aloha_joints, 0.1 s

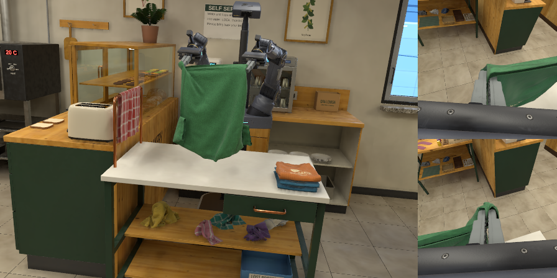R joints -7 43 8 43 -56 43 35, 788 -250 1323, 85 -19 -48, -22 -97 -1, 3. L joints -17 49 4 37 -16 39 -7, 786 50 1319, 81 -32 -49, -36 -93 0, 3. Torso joints 593. Base. Camera 2510 82 1452, -96 -10 -27, -12 99 6
[-0.288, 0.860, 0.070, 0.644, -0.279, 0.689, -0.122, 0.02, -0.118, 0.751, 0.148, 0.744, -0.970, 0.756, 0.604, 0.03, 0.593, 0.000, 0.000, 0.000]

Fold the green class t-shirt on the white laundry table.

[-0.271, 0.917, 0.085, 0.559, -0.271, 0.700, -0.156, 0.01, -0.115, 0.816, 0.153, 0.650, -0.960, 0.770, 0.570, 0.05, 0.593, 0.000, 0.000, 0.000]
